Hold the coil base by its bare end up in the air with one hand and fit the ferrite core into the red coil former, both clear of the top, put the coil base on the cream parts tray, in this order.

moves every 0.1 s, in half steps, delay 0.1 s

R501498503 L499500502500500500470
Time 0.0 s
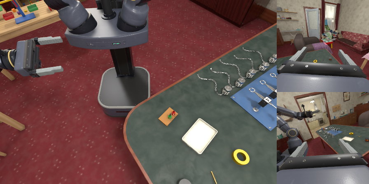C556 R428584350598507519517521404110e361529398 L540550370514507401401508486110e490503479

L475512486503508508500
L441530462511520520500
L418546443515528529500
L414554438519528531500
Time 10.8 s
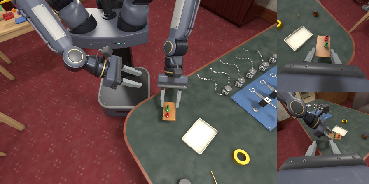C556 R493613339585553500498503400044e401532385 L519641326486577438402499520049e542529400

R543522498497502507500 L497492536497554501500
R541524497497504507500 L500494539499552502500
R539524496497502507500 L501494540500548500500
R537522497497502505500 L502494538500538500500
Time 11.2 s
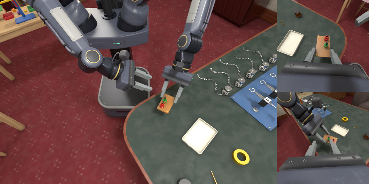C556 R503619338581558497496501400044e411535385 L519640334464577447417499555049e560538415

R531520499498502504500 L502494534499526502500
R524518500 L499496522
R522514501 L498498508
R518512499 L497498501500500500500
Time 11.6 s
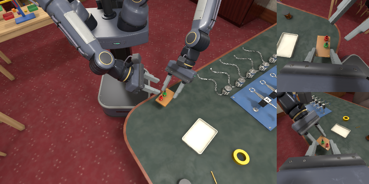C556 R510624337580560496495500400044e419540384 L520639340456577453427499568049e567543423

R515510500
hold
hold
hold
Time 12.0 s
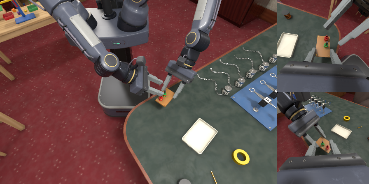C556 R512625337580560496495500400044e421542383 L520639339456577453427499568049e567543423

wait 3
R497496503 L495498502
R496496505
hold
L499498502
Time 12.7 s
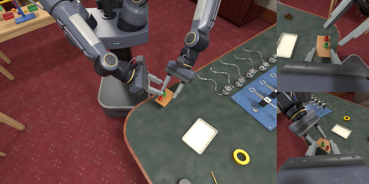C556 R512625338580560496495500400044e421541384 L520640339456577453426499568049e567543422

hold
R501500503500500500478
R510510502
R521522503
R524526505
R518518504500500500500
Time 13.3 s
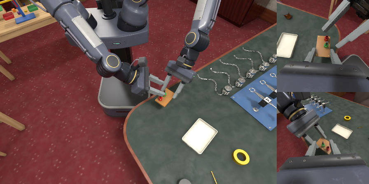C556 R514628338580560496495500400044e423544383 L520640339456577453426499568049e567543422

R509510504
hold
hold
R497498503500500500478
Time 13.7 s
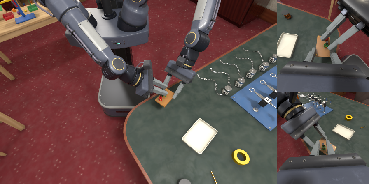C556 R517630338580560497495500400022e425546383 L520640339456577453426499568049e567543422

hold
hold
hold
hold
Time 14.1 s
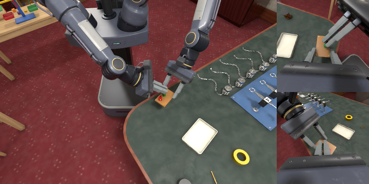C556 R517630338580560496495500400005e425546383 L520640340456577453427499568049e567543422

hold
R499486502
R499472502
R499462502
R497462501
R495470496510500498500
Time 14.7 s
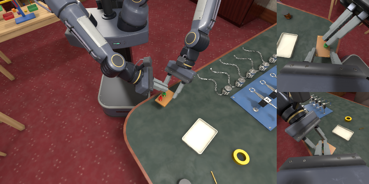C556 R517626338580560497495500400005e425543384 L520640339456577453426499568049e567543422

R490478489520500494500
R484490482528500491500
R479498479533500491500
R481504480535500490500
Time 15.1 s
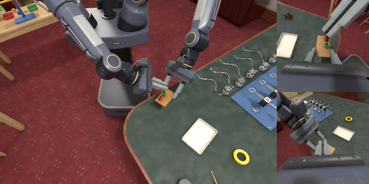C556 R516622335582558504496513401005e424545383 L520640339456577453426499568049e567543422

R482506483533500491500
R488508488523500493500
R494508493511500496500
hold
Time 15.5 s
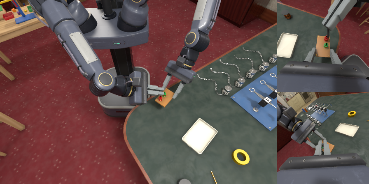C556 R512623331585550517497535407005e423555378 L520640339456577453426499568049e567543422

hold
hold
R497502501
R497504501
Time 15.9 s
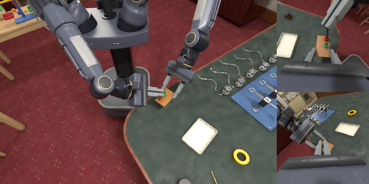C556 R512624331585550517497536407005e423556378 L520640339456577453426499568049e567543422

R496504500
R496502498
R495502496
hold
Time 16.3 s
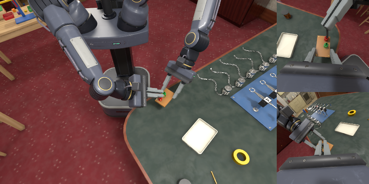C556 R512625330585549517498537407005e423557377 L520640339456577453426499568049e567543422

R497500501487500505500
R498498508472500507500
R501496512465500510500
R500498513465500510500
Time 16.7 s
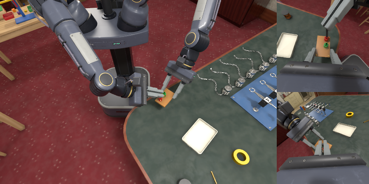C556 R512625331584554510496524403005e423554379 L520640339456577453427499568049e567543422

R500498513467500509500e510460522
R500498513470500508500
R500498509480500506500
hold
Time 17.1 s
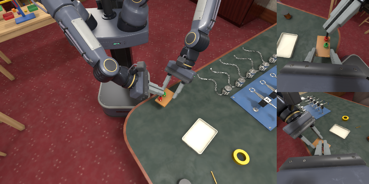C556 R513625333580560497495501400005e424545383 L520640339456577453427499568049e567543423

hold
hold
R498504504503500499500
R499512502503500497500
R499520502
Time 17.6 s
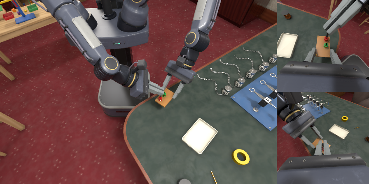C556 R513625333579561496495500400005e424544384 L520640339456577453427499568049e567543422

R497522501
R498516504
R498512504
hold
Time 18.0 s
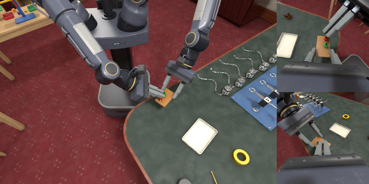C556 R513630333580560497495502400005e424548382 L520640339456577453426499568049e567543422

hold
hold
R499498502500500500515
hold
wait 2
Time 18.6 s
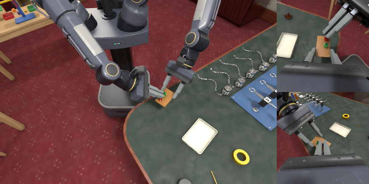C556 R513631333580560497495502400005e424548381 L520640339456577453426499568049e567543422

hold
hold
R488488501498500499540
R474470504
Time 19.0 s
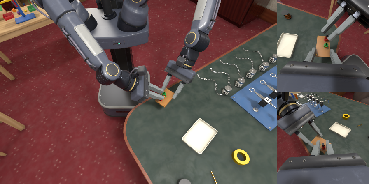C556 R513631333580560497495502400020e424548382 L520640339456577453426499568049e567543423

R456450504500500500500
R438438505
R432444504
R435454503
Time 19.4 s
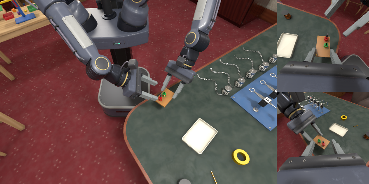C556 R503621333580560497495501400060e415537385 L520640339456577453426499568049e567543423

R453472502
R479488503
R494496504
hold
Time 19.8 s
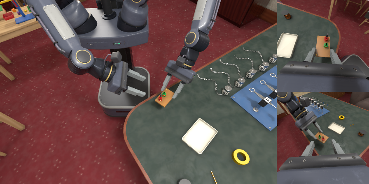C556 R495616333580560497495501400060e410533386 L520640339456577453426499568049e567543423

hold
R499498502500500500540 L515498483
R499498502500500500540 L535498461498502499500e513532491
R499500502500500500540 L554502441
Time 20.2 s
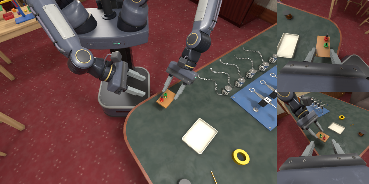C556 R495616334580560497495501400060e410533386 L522640337456577453427500568049e567544422

R499498502500500500540 L565504431498502499500
R497498501500500500530 L567506425497504501500
L570510424497504501500
L570518424498504499500
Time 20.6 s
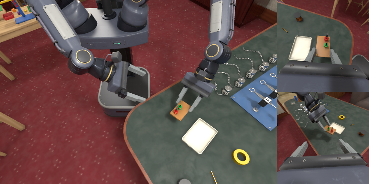C556 R495616333580560497495501400109e411533386 L536641322454576454429500570049e570554417

L566524427498504499500
R498498504 L558534436
L551544446498502499500
L534546465e484568462
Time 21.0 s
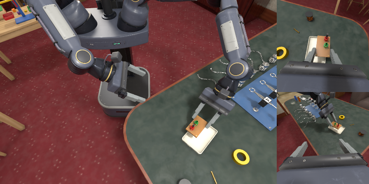C556 R495616334580560497495501400109e410533386 L549648307453576455431500572049e569569407

L516540483e490552478
L504524495
hold
L499498502
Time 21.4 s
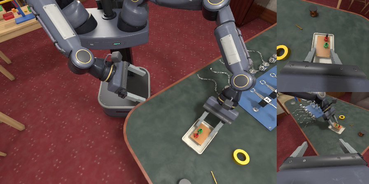C556 R495616334580560497495501400109e410533386 L553655303453576455431500572049e567580401

hold
hold
L499502502499500502500
L499510502
L499516502499500502500
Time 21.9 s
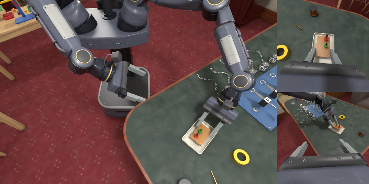C556 R495616334580560497495501400109e410533386 L553656303452575454431500572049e567580401

L499520502
L499516502
L497512503
hold
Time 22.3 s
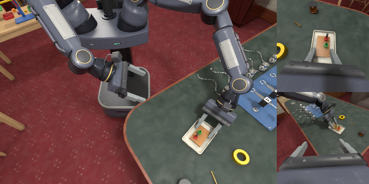C556 R495616334580560497495502400109e410533386 L553660303452575454431500572049e566584401

hold
L499502502
hold
hold
L499498502
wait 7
L499496502500500500510
L499498502500500500507
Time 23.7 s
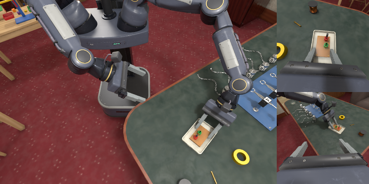C556 R495616334580560497495502400109e410533386 L553660303452575454431500572049e566584400

hold
hold
hold
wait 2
L498480504
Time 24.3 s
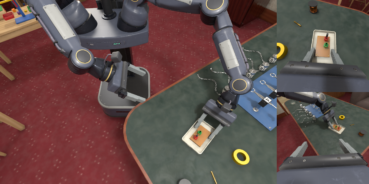C556 R495616334580560497495502400109e410533386 L553660303452575454431500572056e566584400

L501454507500500500540
L513428519500500500540
L527414532500500500540
L537416539500500500540
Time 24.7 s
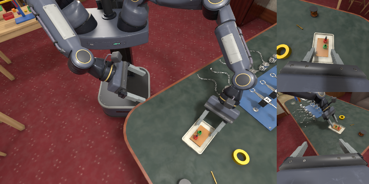C556 R495616334580560497495502400109e410533386 L554652305452575454431500572058e567578403

L535432538500500500537
L527458528
L511480514
hold
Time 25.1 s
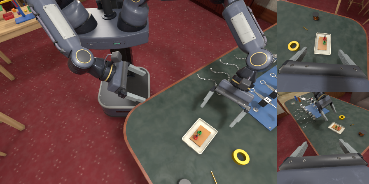C556 R495616334580560497495501400109e410533386 L562638312453575454431500572110e570567410

hold
hold
hold
hold
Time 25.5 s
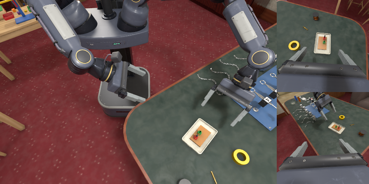C556 R495616334580560497495502400109e410533386 L562638312452575454431500572110e571567410

hold
hold
hold
hold
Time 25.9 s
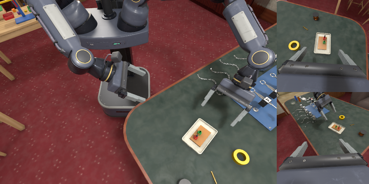C556 R495616334580560497495501400109e410533386 L562638312452575454431500572110e571567410

done
